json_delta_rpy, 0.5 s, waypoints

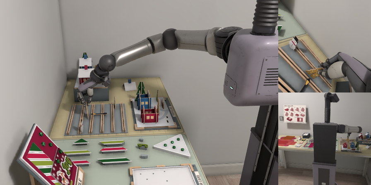R 603 -305 68, 0 -1 -100, 100 0 0, 0, tips 13 33 105, 20 43 106, 5 44 106, -9 34 50. Base. Camera 488 745 614, -10 -90 -43, -99 10 1

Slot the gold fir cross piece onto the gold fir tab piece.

{"arm": {"position": {"x": -49.7, "y": 0.4, "z": 65.4}, "rotation": {"roll": 0.4, "pitch": -0.7, "yaw": 14.3}, "thumb": {"thumb_x": 1.1, "thumb_y": 11.9, "thumb_z": -4.0}, "index": {"index_x": -1.4, "index_y": -5.4, "index_z": -1.8}, "middle": {"middle_x": -0.7, "middle_y": -6.1, "middle_z": -2.8}, "ring": {"ring_x": 0.0, "ring_y": 1.8, "ring_z": -3.3}}}
